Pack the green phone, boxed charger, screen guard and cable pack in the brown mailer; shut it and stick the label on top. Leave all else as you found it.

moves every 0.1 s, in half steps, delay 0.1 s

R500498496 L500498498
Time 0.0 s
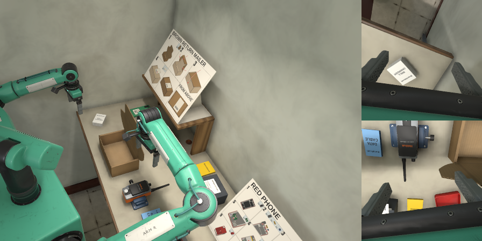C542 R494724434500600499437501578110e539681354 L393746527500600500437500577110e311716490

R500496496 L500496496
R500490498e500494502 L500490496e502490502
R500482498e500484504 L500480498e502482502
R500476496e500478502 L500474498e502474502
R500470496e500472502 L500468496e500466500
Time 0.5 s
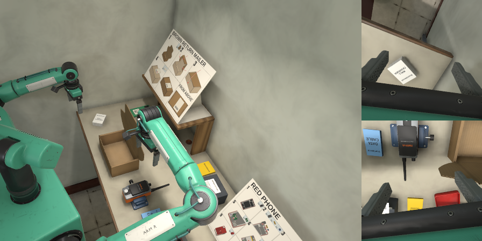C542 R494722434500600499437501578110e539678354 L393743527500600500437500577110e311713490

R500460498e498464502 L500462496e502460502
R500454498e498460502 L500452498e502458502
R500450496e498458502 L500448498e504456504
R500450496e498458502 L500450498e504456502
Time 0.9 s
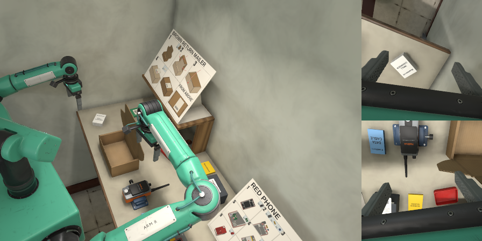C542 R495713434500600499437501578110e539668354 L393734527500600500437500577110e312704490

R500458496e498462504 L500456496e502458502
R500462498e500464504 L500460496e502460502
R500458498e500462504 L500456498e502456502
R498456498e498458504 L500454498e502454502
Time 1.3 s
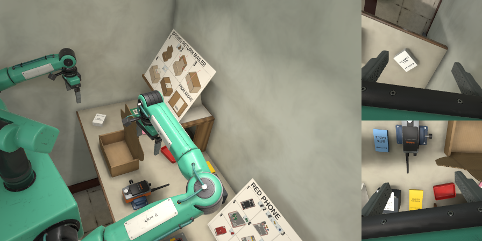C542 R495703434500600499437501578110e539659354 L393725527500600500437500577110e312695490

R498456496e498458502 L500456496e502454502
R500458496e500462502 L500458496e502458502
R500458496e500462502 L500458496e502458502
R500460496e500462502 L500456498e502456502
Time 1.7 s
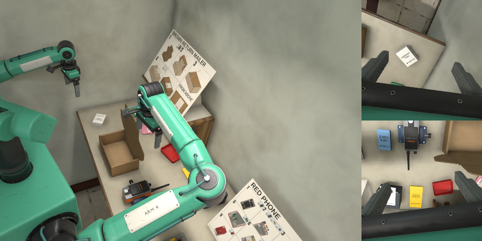C542 R494694434500600499437501578110e539650354 L393715527500600500437500577110e312685490

R500458496e500460502 L500456498e502456502
R500454498e498460502 L500454496e502456502
R500460498e498464504 L500460496e502458502
R500464496e500466504 L500464496e502462502
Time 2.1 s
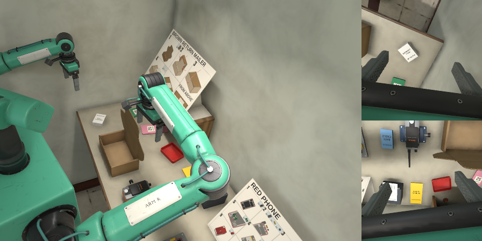C542 R494684434500600499437500578110e539641354 L393706527500600500437500577110e312676490

R500460496e500462502 L500456498e502458502
R500458496e500462502 L500456498e502456502
R500456496e498462502 L498458496e502458502
R500462496e498464504 L500462496e502462502
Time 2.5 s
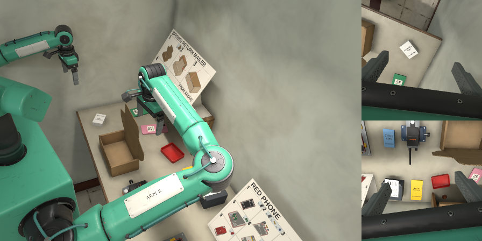C542 R494676434500600499437501578110e539632354 L393697527500600500437500577110e312667490

R500462496e500466504 L500462496e502462502
R500460498e500462504 L500456498e502458502
R500458498e500460504 L500456496e502454502
R500456496e498458502 L500456496e502452502
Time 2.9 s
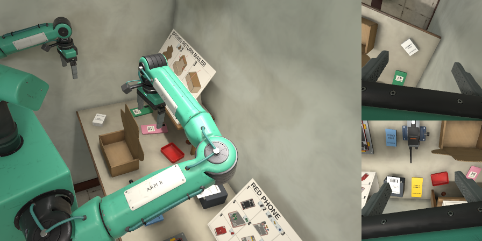C542 R495667434500600499437501578110e539623354 L393688527500600500437500577110e312659490

R500458496e498462502 L500458496e502458502
R500462496e498466504 L500460496e502462502
R498462496e500466504 L500460498e502462502
R500458496e500462504 L500460498e502458502
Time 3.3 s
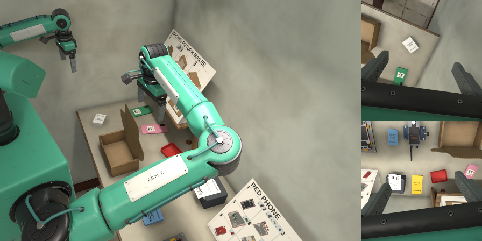C542 R495658434500600499437501578110e539615354 L393680527500600500437500577110e312650490

R500456496e500458502 L500454496e502454502
R500458496e500458502 L500456496e502454502
R500462496e500462504 L500462496e500456500
R500470496e500468504 L500470496e500460500
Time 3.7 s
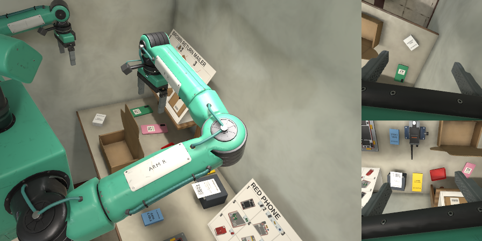C542 R494649434500600499437501578110e539605354 L393671527500600500437500577110e312641490

R500478496e500478502 L500478496e500472500
R500486496e498488504 L498484496e502484502
hold
hold
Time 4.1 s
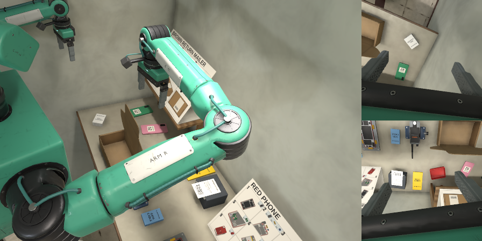C542 R495645434500600499437501578110e539602354 L393667527500600500437500577110e311637490

hold
hold
R492508495503510516500 L487514485500500494500
R483520493505524532500 L474538470497500486496e461552463
R478532496504538548500 L462566457494500478500
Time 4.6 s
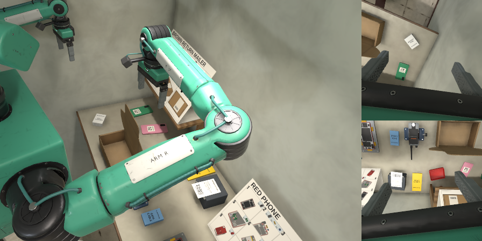C542 R493647434492600501442495581110e542607351 L391670525503600500437503577110e307643485

R472538500503548562496 L458588447494500470500
R474538502499554568500 L461598443495498466500
R480530504493556567500 L469594442497494464497e447602382
R488522505487558565500e520580452 L482594445501490460500e460598371
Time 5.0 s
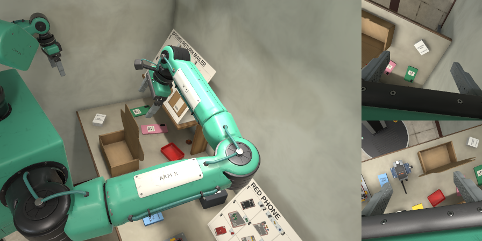C542 R488655435450586512484477596106e549626341 L383690515527596496439520576103e293667462

R494518506483558564500e514574449 L495594456507488459500e475596368
R501516508481556564500e510574449 L512596477511484463500
R507516509477554562497e506566451 L528598502511482467496
R515518511473554562500 L545596531512484477500
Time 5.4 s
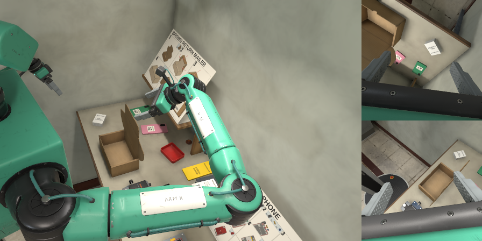C542 R487660437424557530534496594105e551642330 L383712508553584505439534572099e292686437

R519518513469554563500 L556592552511486487500
R525520512467552561500 L563580565508490495500
R527524508465548561500 L566570573504494502497
R529530506463548561500 L572558571502498506500
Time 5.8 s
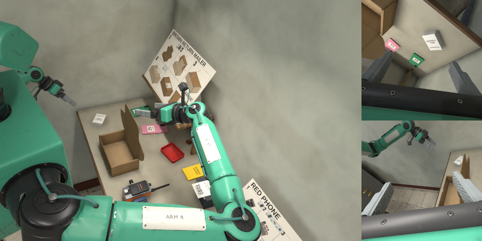C542 R492665440420530552560541568103e551654319 L396732520560579516436535568096e302695445

R531536506461546559496e495526460 L577546562501500510500
R530542504459544559500 L580534552501502510500
R530548504457544562500 L582526544501506508500
R528556500457544562500 L585520535501508508500
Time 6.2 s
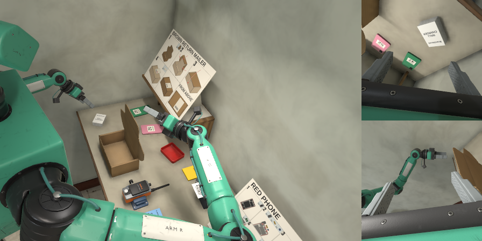C542 R498674442432515572547584527099e550659310 L414743533555582515435531569096e317699463

R528560498457542560500 L587514531501510508500
R532564501457544560500 L593510529501512508500e598522552
R541564509459546559500 L598508526503512508500
R552566518463550559500 L606508526505514510500
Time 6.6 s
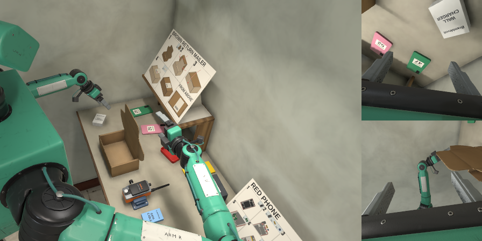C542 R506688443453515587504599485099e549662306 L435747540552585510440528575096e338703475

R564566525466554557500 L610508525507518511500
R577564530470558555500 L610514525509518515500
R587564533472560552500 L603522530510518519500
R591564535476564552500 L572534542512514523500
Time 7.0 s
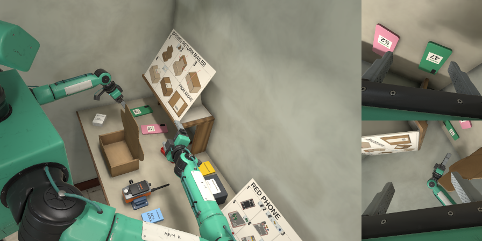C542 R521703450484525596452583471099e547668310 L460751546544589508448518584096e366703484

R595564535480568550500 L534546553514508525500
R595564533484568547500 L494544553514502521500
R593562529486570547500 L471532544511498515500
R584564521486572547500 L474518524
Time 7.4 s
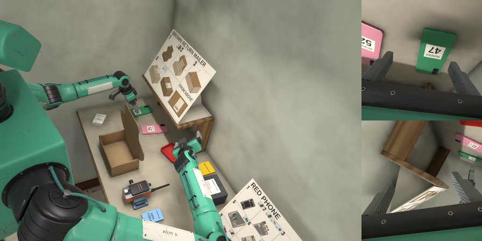C542 R543718458519540590415553495099e542680319 L466761557529595514451502587096e380700488

R573566514486574547500e468546573 L491504507
R561570505486574547500e466538577
R548574498486572545500e462534577
R525578490484570547500
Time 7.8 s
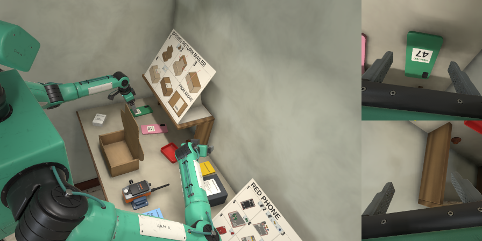C542 R558735461544562565411521541099e534689335 L464763559527595516451500587096e380699488

R503580484482568548500
R478584478480566550500
R458586473478564550500
R450568476479550542500
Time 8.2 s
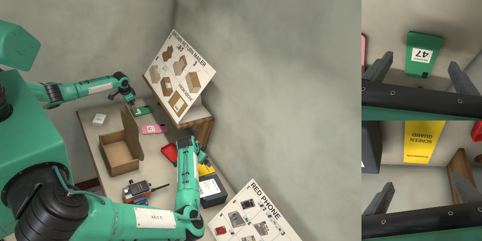C542 R557754457541586530440500580099e524696350 L464763559527595516450500587096e380700488

R454546480482534529500
R475522488491516515500
R494504494498504504500
hold
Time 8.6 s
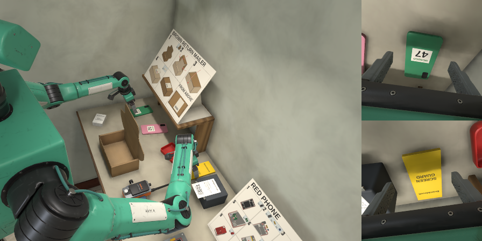C542 R549763454528595513459500591099e519698355 L464763559527595516450500587096e380700488

hold
hold
hold
R500496496 L500494496
hold
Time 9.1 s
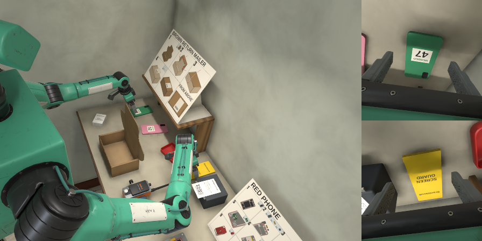C542 R549763454528595513459500591099e519698355 L464763559527595516450500587096e380700488

hold
L498496496
hold
hold
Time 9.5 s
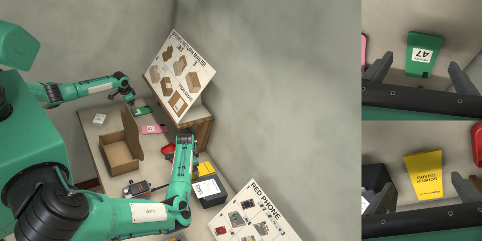C542 R549763454528595513459500591099e519698355 L464762559527595516450500587096e380700488

R510512505500500500497e498488522
R521530514500500500495
R527542518
R524548518500500500500
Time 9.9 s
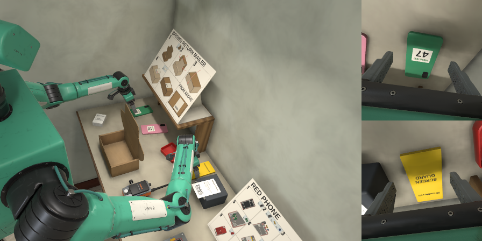C542 R553769457528595513459500591094e517696361 L464762559527595516450500587096e380699488

R519538511
R510526503
R506512498
hold
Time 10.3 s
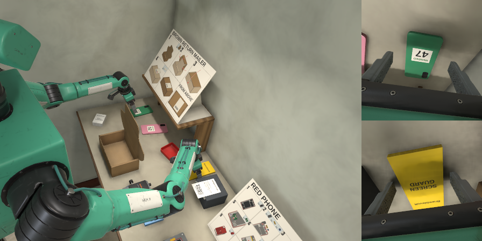C542 R556776459528595513459500591094e513695367 L464762559527595516450500587096e380699488

hold
R498496498500500500468
hold
hold
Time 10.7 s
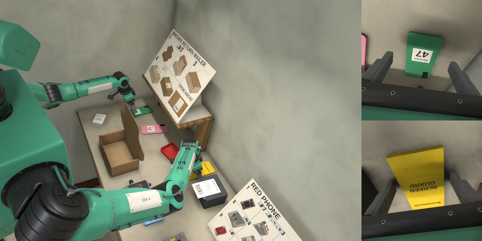C542 R556776459528595513459500591075e513695367 L464762559527595516450500587096e380699488

R500498496
R498496494
R491482491500498500500
R481464485500494500500
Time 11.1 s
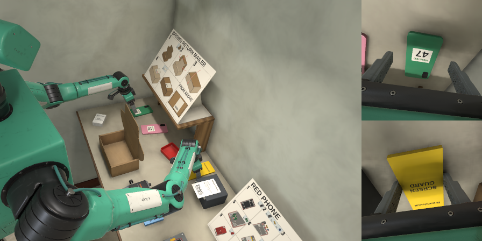C542 R556776458528595513458500591071e514696365 L464762559527595516450500587096e380699488

R462448475502488502500
R447438462502482502500
R436434453502476502500e536510421
R430434451504474502500e534504425
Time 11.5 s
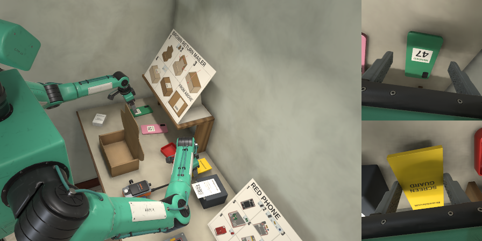C542 R547764453526595517449499586071e522699349 L464762559527595516450500587096e380700488

R428438450504472502500
R428440450504470500500
R428440448504470500500
R426440448504470500500
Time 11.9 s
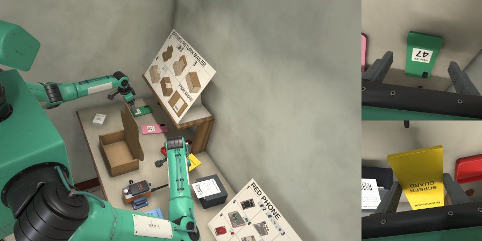C542 R531750442522594526431496572071e527699333 L464762559527595516450500587096e380700488

R424442448504468498500e518488452
R424444450504468498500e519486456
R420446454506468498500e513488465
R416448456506466496500
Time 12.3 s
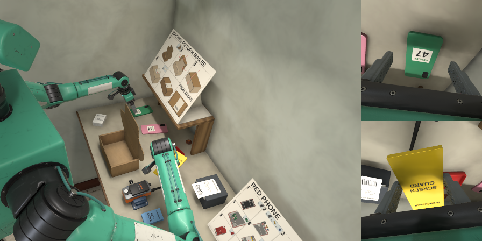C542 R514737431517593534416496554071e531697323 L464762559527595516450500587096e380699488

R411450463504466494500
R404456474501464492500
R399466488499464492500
R396476500497464490500
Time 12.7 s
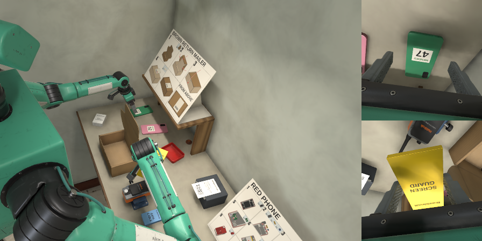C542 R494727424512591540404500529071e531697324 L464762559527595516450500587096e380699488

R399490520495466490500
R405506540491468491500e476502596
R414522553489470491500e468500603
R425530562489474493500e461502595
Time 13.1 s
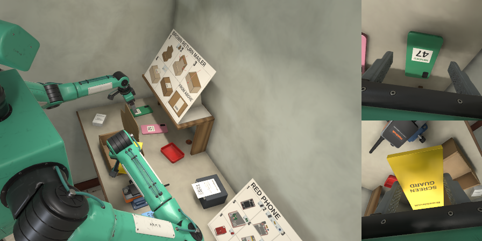C542 R472726430509592538400508504071e525698344 L464762559527595516450500587096e380699488

R437538569490474497500e459500586
R450544576490470499500
R462548579492470503500
R476552582494470506500
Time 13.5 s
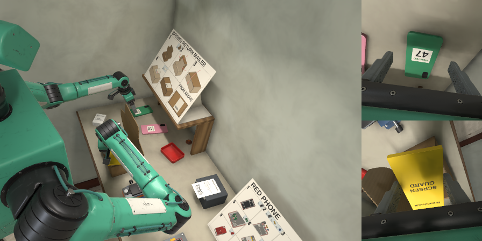C542 R459736447504595531402510481071e515697362 L464762559527595516450500587096e380700488

R490554581497468510500
R500552576499470512500
R507540560501478510500
R509528541503484508500
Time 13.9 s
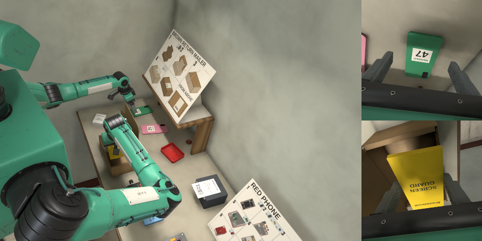C542 R457748465490596527409502460071e509696370 L464762559527595516450500587096e380700488

R508514519
hold
hold
hold
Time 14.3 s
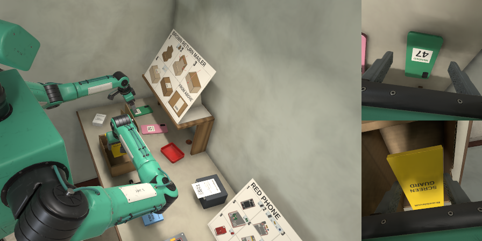C542 R458751469487595528411500455071e508696371 L464762559527595516450500587096e380700488

hold
R504520498500500502500 L510514505500500502497
R508544495 L519532511
R508566495 L523542510500500500497
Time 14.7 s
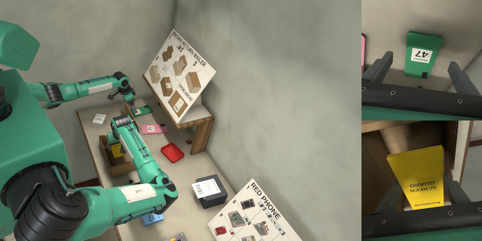C542 R459755469486595527411500455071e507698370 L465765560527595515450500587093e385699488

R506576496e480520498 L521544512
R502570496 L515538509
R500554496 L508526503
R500538496 L502510500
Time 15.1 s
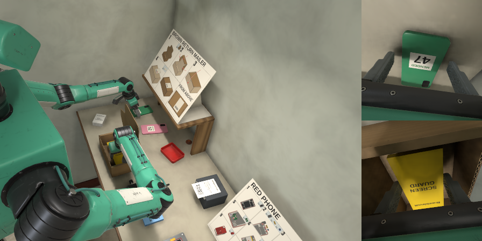C542 R460771469486595527411499455071e503702369 L469775563527595515450500587092e395698487

R500526496500500500514 L498498498502500502468
R498512496 L498498496500500500500
hold
R500498498
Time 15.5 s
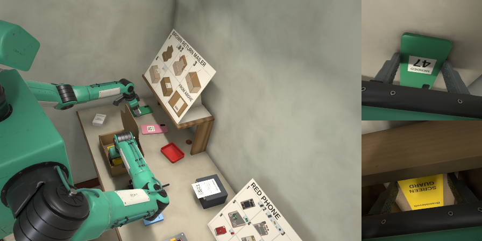C542 R460776468486595527411499455085e501703369 L469776563526595515450500587071e396697487

R502496498 L500494496
R500482498 L491482491500502500500
R500464498 L477466484500506502500
R498440496 L454454472498514504500
